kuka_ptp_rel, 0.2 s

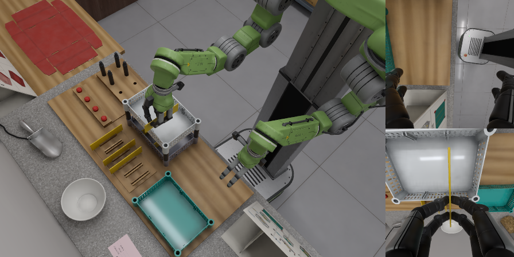R joints -6 -5 80 50 119 149 29, 559 -144 238, 21 3 -98, -11 99 0, 0, tips 18 -5 146, 18 7 146, -18 7 146, -18 -5 146. L joints -10 -53 89 76 62 -146 77, 370 128 133, 0 -7 -100, -99 -12 0, 126, tips 18 91 134, 18 -92 135, -18 -91 135, -18 92 135. Torso joints 838. Base. Camera 822 337 1184, -32 -36 -88, -82 57 6

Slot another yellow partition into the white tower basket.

R: PTP_REL {A1 0.31, A2 -6.52, A3 2.33, A4 4.37, A5 -0.37, A6 0.53, A7 -0.71}
R: GRIP(0.4)
L: PTP_REL {A1 0.02, A2 0.17, A3 0.15, A4 -0.31, A5 0.10, A6 -0.12, A7 0.07}
